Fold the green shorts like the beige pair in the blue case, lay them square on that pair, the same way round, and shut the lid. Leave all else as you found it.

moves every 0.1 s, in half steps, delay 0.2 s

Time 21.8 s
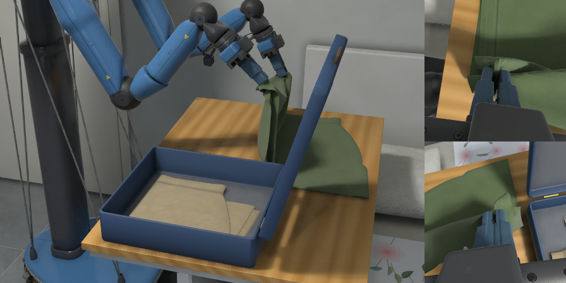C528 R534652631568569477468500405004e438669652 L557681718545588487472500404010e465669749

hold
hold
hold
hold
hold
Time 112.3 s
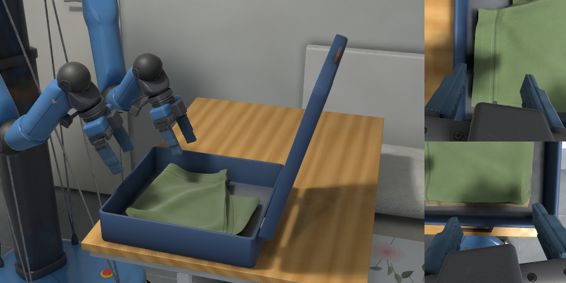C528 R446680572542591500487506401090e369678602 L481691609540590482458500409070e426683678

R493500502 L513498499494494504500
R488502504499500497500 L527496497489486507500
R485504505 L535494498486482508500
R485506505 L537494499486482508500
R485504505501500498500 L539492500486482508500
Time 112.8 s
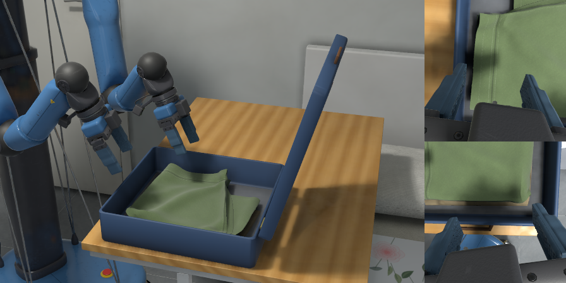C528 R444680572542591500487506401090e368679603 L484690609538590480463495407070e427683677

R483506506 L539490500484482509500
R481508506499498497500 L540490502484480509500
R481508506 L544490504484478509503
R480508507501500496500 L546488503481478510500
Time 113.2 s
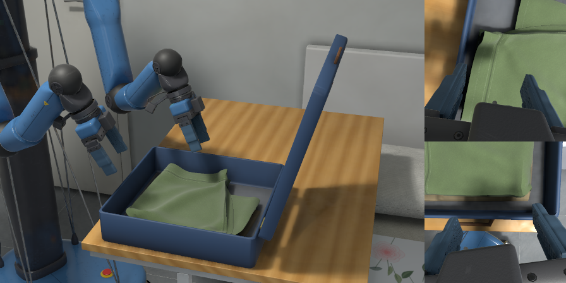C528 R441681574543590500487506401090e364680605 L493689609535590475477483404070e432682675

R478506507 L546486503481478512500
R476508506499500497500 L547486505481478512500
R478508507499500497500 L547484505481478512500
R478508507499500497500 L548482508481478512500
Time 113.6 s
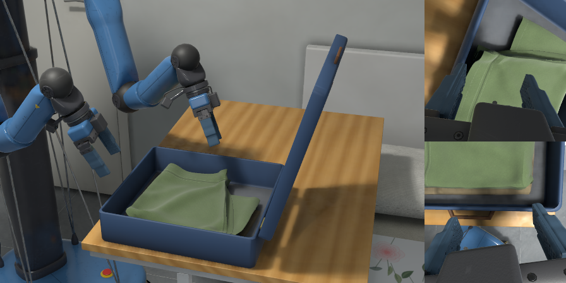C528 R436683575546589500488507401090e358682607 L503686609533589469495468405070e437681673

R476508506499500497500 L548482508481476512500
R476508506 L548480508478476513500
R478506507501500498500 L548478508478478513500
R478506507501500498500 L550476508478478513500
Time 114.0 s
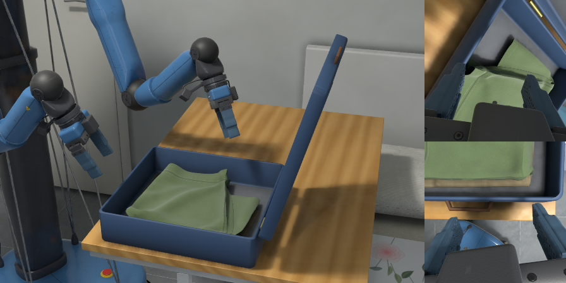C528 R431685576547588500488506401090e352684611 L513683611531587461515455412073e444679673

R476506506499500497500 L550476508477476515503
R478508507 L548474510477476517500
R479506505 L546472509477478517500
R479506505501500498500 L546472509477478517500
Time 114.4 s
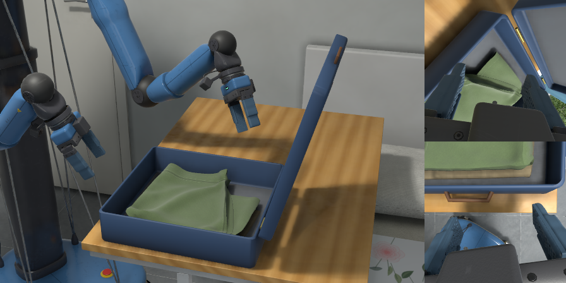C528 R426686578549587500488506401090e347685614 L525678612529583451536444425073e452676674

R481506506 L546472509477478517500
R483504504 L544470508477480517500
R486502503 L542466507474480518500
R492502503 L540466507474480518500
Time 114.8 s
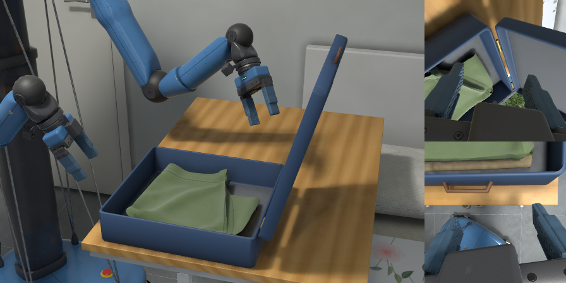C528 R422688579550587500488506401090e342685617 L535672614527577442555438444076e459673675

L541466505476480519503
R500500500 L537466503475482521500
L535466503475484521500
L535464503475484521500
